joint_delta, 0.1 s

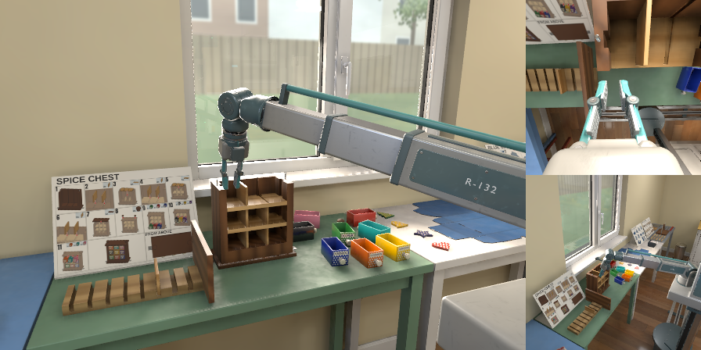R joints -36 102 137 137 -10 -87 33, 701 421 1070, 31 1 -95, 3 -100 0, 20. Torso joints 640. Base. Camera -249 652 1318, 92 -31 -23, -32 -95 0

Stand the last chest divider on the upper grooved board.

R451476508508486515557500
